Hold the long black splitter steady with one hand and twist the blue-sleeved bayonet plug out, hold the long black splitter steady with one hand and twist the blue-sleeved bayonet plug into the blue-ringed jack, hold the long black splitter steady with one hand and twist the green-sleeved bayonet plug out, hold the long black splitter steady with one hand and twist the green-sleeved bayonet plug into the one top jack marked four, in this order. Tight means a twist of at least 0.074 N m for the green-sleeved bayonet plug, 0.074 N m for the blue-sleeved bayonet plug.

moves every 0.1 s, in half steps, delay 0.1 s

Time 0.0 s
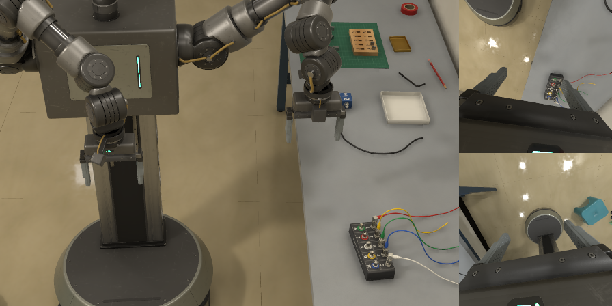C541 R437798576500600500400500492110e387696610 L556793613500600500600500508110e565708673

hold
R500496500 L500496500
R500486500e500486500 L500486500e500486500
R500472500e500470500 L500472500e500470500
R498458502e500458500 L498458502e500460500
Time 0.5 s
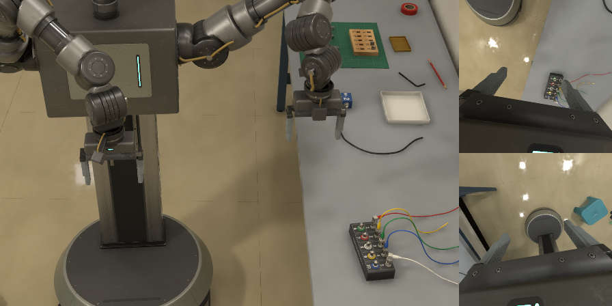C541 R437794576500600500400500492110e387693610 L556790613500600500600500508110e565705673

R498450502e497454504 L498448502e498454502
R500446500e497454504 L500446500e495452503
R500452500e500456502 L500452500e498456502
R500458500e500458500 L500460500e500460500
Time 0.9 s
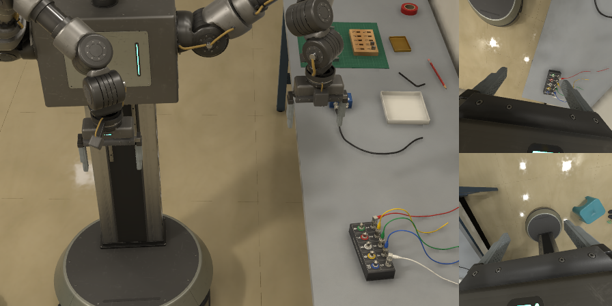C541 R437784576500600500400500492110e387683610 L556779613500600500600500508110e564695674

R500460500e500458500 L500460500e500458500
R500460500e500460498 L500460500e500458500
R498460500e500458498 L498458500e500458498
R498460500e500458498 L498458500e502460498
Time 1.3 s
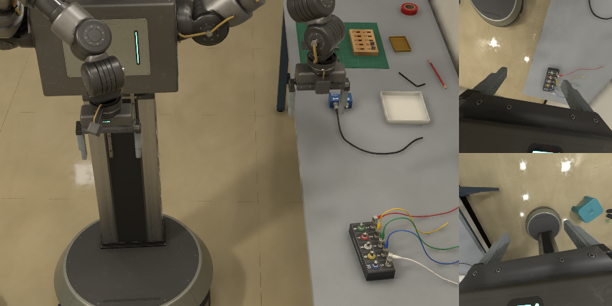C541 R437775576500600500400500492110e387674610 L556771613500600500600500508110e564686673

R500458500e500458500 L500458500e500458500
R500456500e500458500 L500458500e500458500
R500458500e500458500 L500460500e500458500
R500466500e503462496 L500466502e504462499
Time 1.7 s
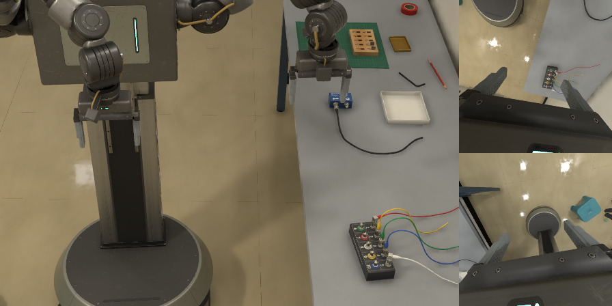C541 R437766576500600500400500492110e387665610 L556762613500600500600500508110e564678673

R500480500e503474495 L500480502e505474497
hold
hold
R500500500 L500498498
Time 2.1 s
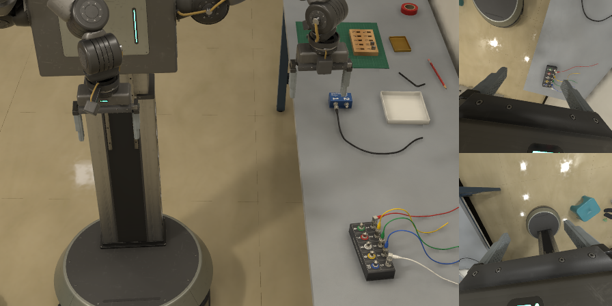C541 R437764576500600500400500492110e387662609 L556760613500600500600500508110e565674673

hold
hold
R498498502500504500460 L500506508502506500482
R498500500500510500460 L505514515506514501500
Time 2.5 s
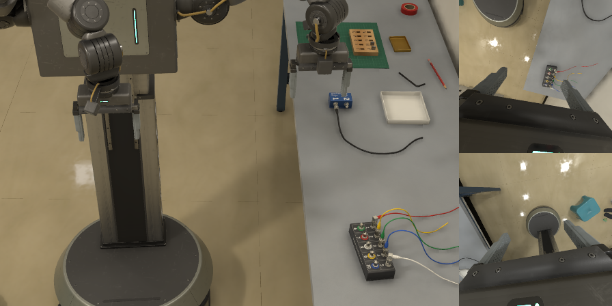C541 R437764576500600500400500493106e387662609 L556760613500600500600500506110e565674673

R500500500500520500460 L511528527510526500500
R502500500500528500460e491508486 L519540538513536498500
R500500500500538500460 L532554551517550495500e502504490
R500500500500546500460e486512481 L545564560522560494500e496496481
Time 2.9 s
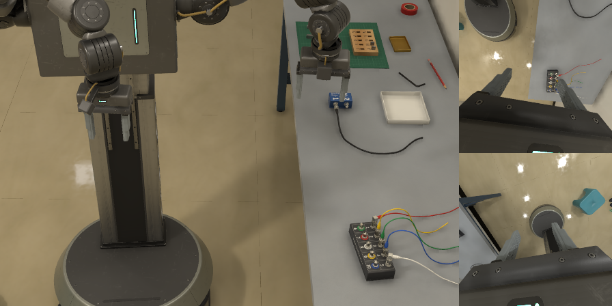C541 R437764576500600500401500513050e386663607 L560768621502600510598500480092e566676672

R498498500500552500468 L561570563524568491500e502504472
R498500500500556500500 L572570559525572487500
R500500500500558500500 L583572552524574482500
R502500500500558500500 L590570541520574480500
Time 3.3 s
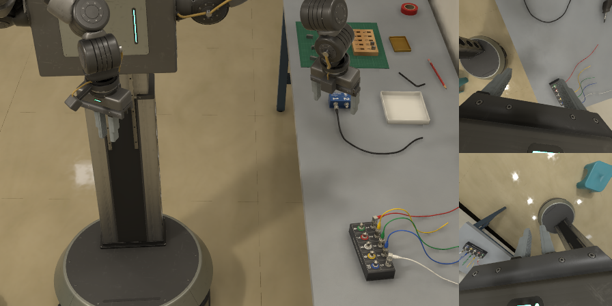C541 R437764576500600500414500552018e383665604 L575784633520596522575500434092e568680666

R502498500500556500500 L593566523517576477500
R500500500500556500500 L594562509513576474500
R498500502500558500500 L589562492510574471500
R498500502500558500500 L584560478508574471500
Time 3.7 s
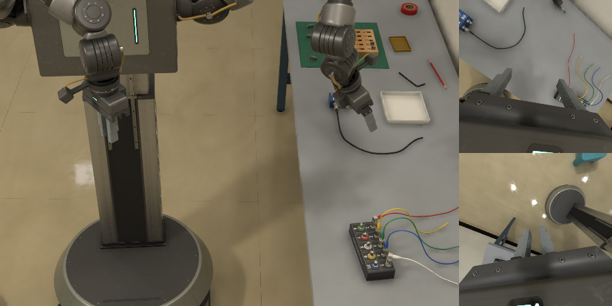C541 R437764576500600500443500582018e382667601 L595798636546588514529500404092e574690664

R500498500500556500500 L575556462504576470500
R500500500500556500500 L563554451498576471500
R500500502500552500500 L543548448493568474500e521552545
R500500502500546500500 L527540446490560478500e514540540
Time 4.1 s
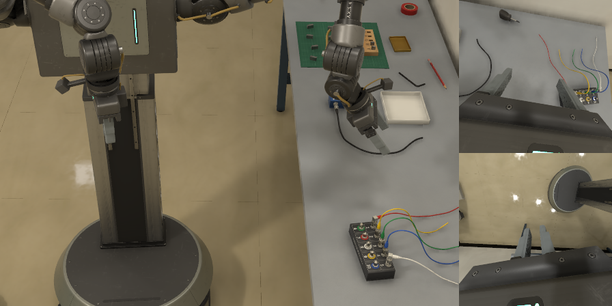C541 R437764576500600500481500598018e380670599 L608810627562577485476501403092e580703671

R498498500500542500500 L515534446490556480500e510532531
R498500498500540500500 L503530445487554481500
R500500500500538500500 L494528448487552483500
R500500500500540500500 L484530446483556482500
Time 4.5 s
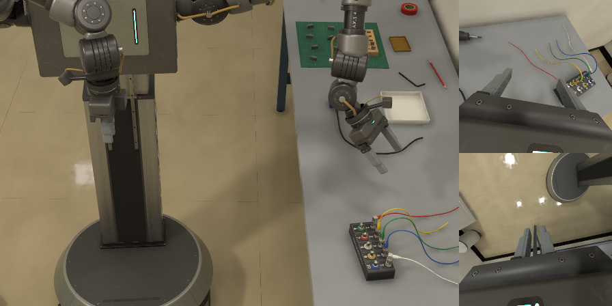C541 R437764576500600500511500599018e380671597 L609817616560567456441501419092e582711676

R500500500500546500500 L470536445481562484500
R500500500500550500500e499504496 L458540445477564483500
R500500502500552500500 L447546450474566487500
R498500502500556502500 L438550461476562489500
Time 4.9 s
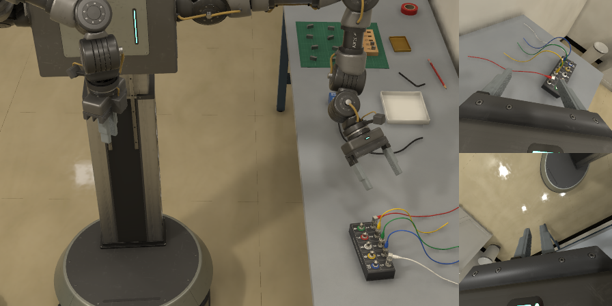C541 R437764576500600500545500589018e379673596 L601826606539553425411500454092e584731680

R498500500500558500500 L440548472479554492500
R500500500500556500500 L451544480483542494500
R498500500500552500500 L466538487486528497500
R498500500500548500500 L479534492492516500500
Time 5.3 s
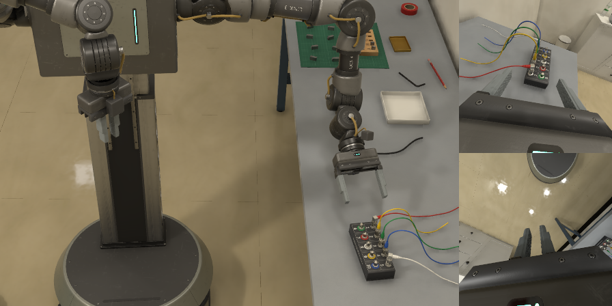C541 R437764576500600500578500563018e378675594 L591836602516542411401501483092e583749684

R500500500500538500500 L493528494496508501500
R500500500500530500500 L501522494
R500500500500520500500 L503514496
R498500500500512500500 L502508498
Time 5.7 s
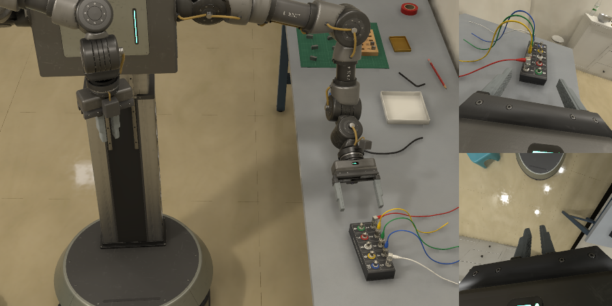C541 R437764576500600500590500543018e378677592 L591841600512540409401500487092e581755685

hold
L500500500
hold
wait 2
L500502492
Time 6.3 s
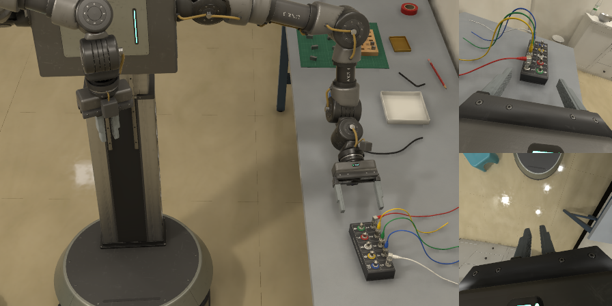C541 R437764576500600500591500541018e378677592 L591842600512540409401500487092e581756685

L502506482
L505514466
L505520454
L507524444
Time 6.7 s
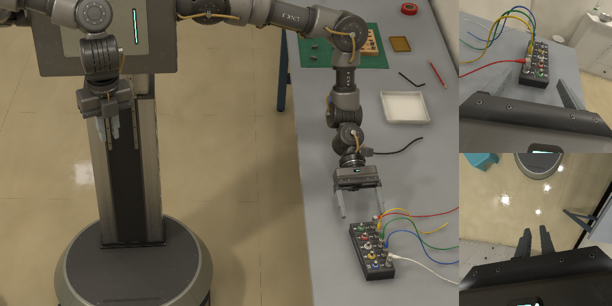C541 R437764576500600500591500542018e378677592 L592844594512540409401500487092e580761684

L507526444
L507524444
L506522450
L506516462
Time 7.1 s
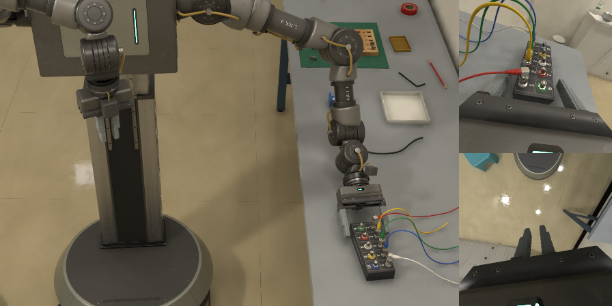C541 R437764576500600500591500542018e378677592 L594850582512540409401500487092e577770679

L503510476
L502504488
hold
L500498500
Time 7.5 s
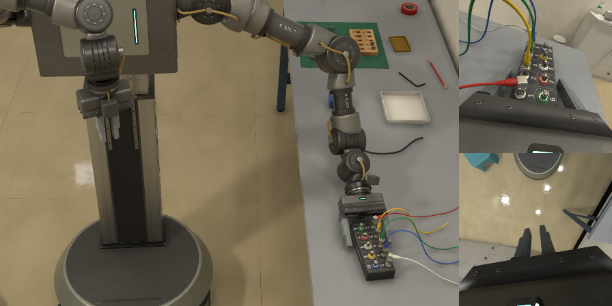C541 R437764576500600500591500542018e378677592 L594851579512540409401500487092e575773677

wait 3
L500500500500498500460
L500500500500498500460
L498500502500500500460
L498498502500500500460
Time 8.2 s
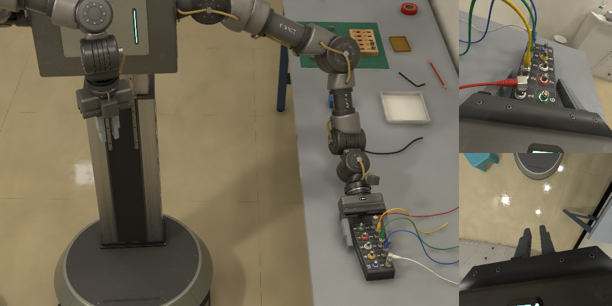C541 R437764576500600500591500542018e378677592 L594851579513540409401500486075e576772677

L500498500500500500460
L500498500500500500490
L500494500500500500490
L500484500500500500490
L500470500
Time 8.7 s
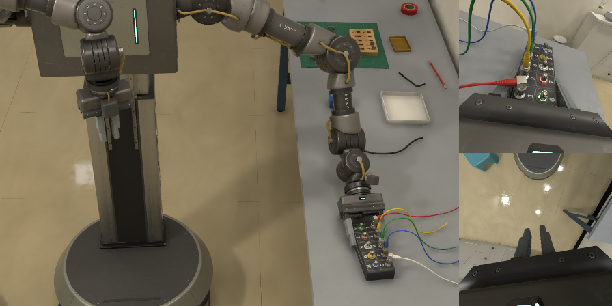C541 R437764576500600500591500542018e378677592 L594851579513541410401500486070e576771677

L500456500
R498498502 L498448502
L500448502
L498460500
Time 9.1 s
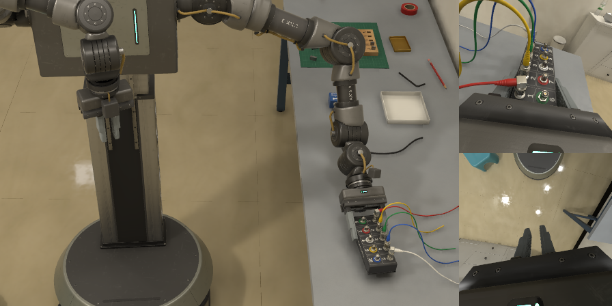C541 R437764576500600500591500542018e378677592 L594843579513541410401500486070e579763679

L498478500
L498490500
L500494500
hold
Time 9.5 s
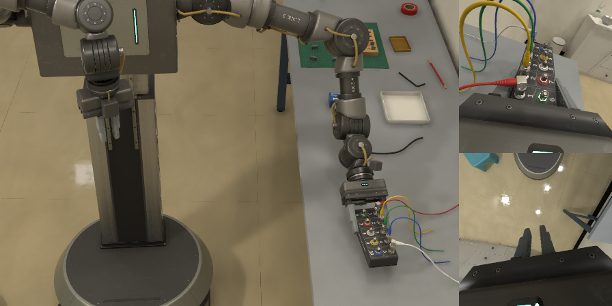C541 R437764576500600500591500542018e378677592 L594839579513541410401500486070e580760679

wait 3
R498500502
L498494502
hold
R496498501
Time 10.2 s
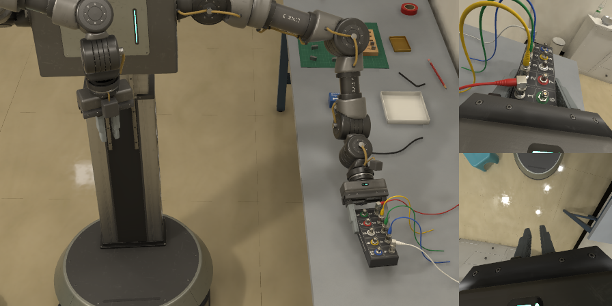C541 R437764576500600500591500542018e378677592 L594839579513541410401500486070e580760679

hold
hold
R498500500500504500500 L493492494498502500500
R498500500500508500500 L484486487
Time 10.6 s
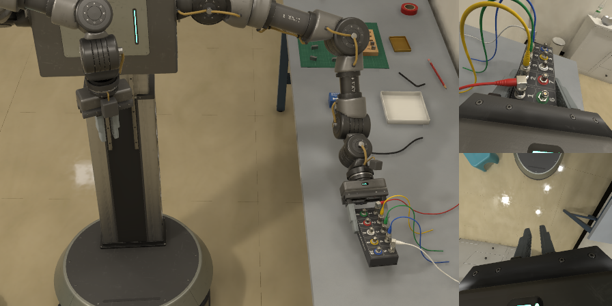C541 R437763576500600500591500541018e378677592 L594839579513541410401500486070e580760679

R499500496500514500500 L473476474498504498500
R498500491500520500500 L458466465498506498500
R496500489500528500500 L444454454498510500500
R495500487500536500500 L430446445498512500500
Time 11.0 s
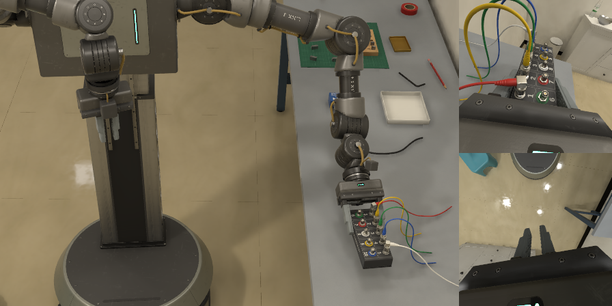C541 R437764575500600500595500530018e378678591 L587834573510541409401500490070e581758677

R495498483500544500500 L415440438496514499500
R496500481500550500500e501506496 L401438435498516500500
R494500478500558500500 L393436435498516502500
R495498474498564500500 L390436439498516500500
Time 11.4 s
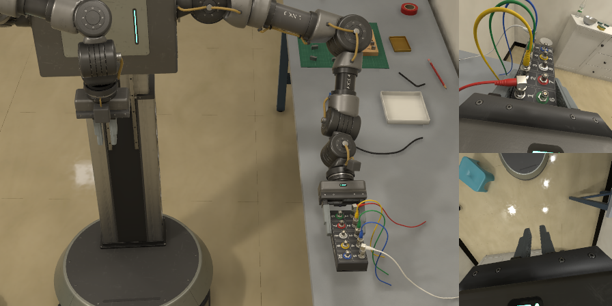C541 R437764571500600500600500496018e378680590 L569822559500541409400500500070e581758672

R495500474498566500500e504502499 L388438447498516500500
R495500474500568500500e506500501 L388436451496516499500
R495498474500568500500e507506497 L386440461496516501500
R495500474500568500500e508502500 L383442464498518502500
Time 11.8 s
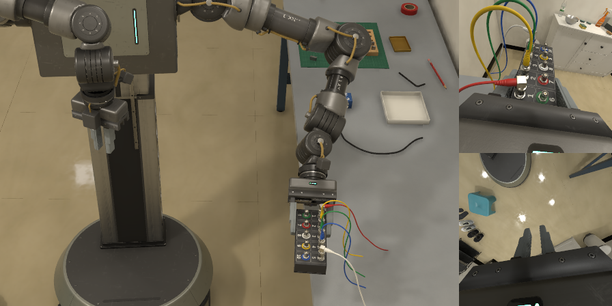C541 R436764565500600500586500449018e379681589 L545810548490541409401501511070e579762664

R495500473500568500500e508504500 L384450470498518500500
R495498473500568500500e507508497 L383458474498516500500
R495500474500568500500e508506500 L381474482498516502500
R495500474500568500500e508504500 L380480486498516502500
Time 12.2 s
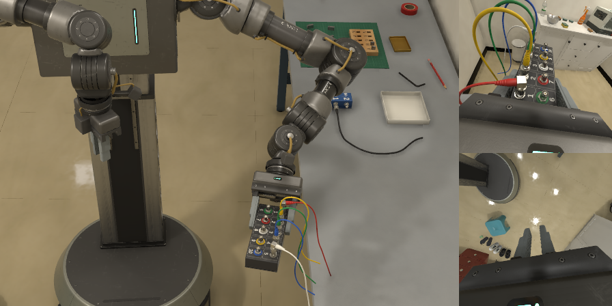C541 R435764559500600500551500414018e381682589 L520800542479541411403501523070e574769653

R495500474498568500500e509510496 L381490494498516500500
R495500474498568500500e511506498 L382492499498516500500
R495500474500566500500e513508498 L383498505498516502500
R495500474500564500500e513508498 L384496509498516502500
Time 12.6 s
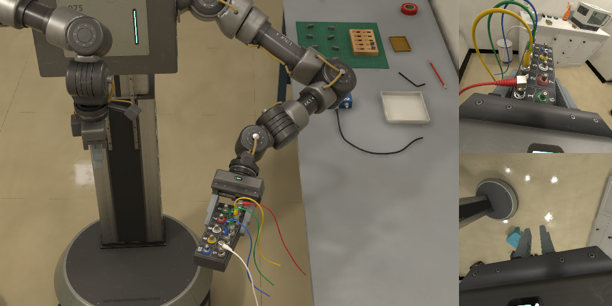C541 R434764553500600500502500400018e383683589 L495799540469540414406501534070e565777641

R497504477500560500500e511508498 L386496518498516502500
R498504479500556500500e509510496 L387494522498518502500
R497506483500548500500 L389496526498516500500
R497508485498538500500 L392496531498516500500
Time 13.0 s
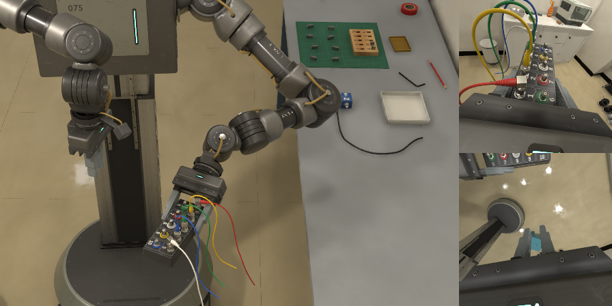C541 R433764548500600501460501408018e385686588 L471799544459540418411500545070e555785633

R496510489498530500500e505510495 L393496535498516502500
R498510491500524500500e506502501 L398496539500516502500
R499508496500518500500 L410496541500516502500
R500508498500510500500 L425496538498512502500
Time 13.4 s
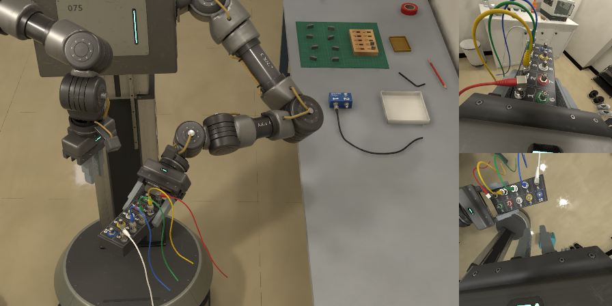C541 R433767546500600500442500419018e386687587 L449799551450540423416500555070e544791626

R500508500500504500500 L443498531498510500500
R500506500 L454496525498508500500
R500504500 L470494516
L481496513500504502500
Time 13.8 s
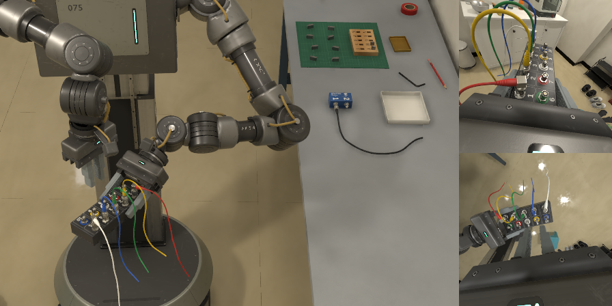C541 R433768545500600500439500421018e386689587 L438799557445540427420501560070e537795624

R500500502
L500496502
L500498502
hold
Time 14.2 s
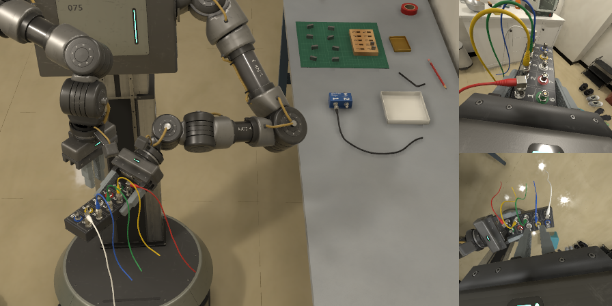C541 R433769545500600500439500421018e386689587 L436799558444540427421500561070e537794624

hold
hold
hold
hold
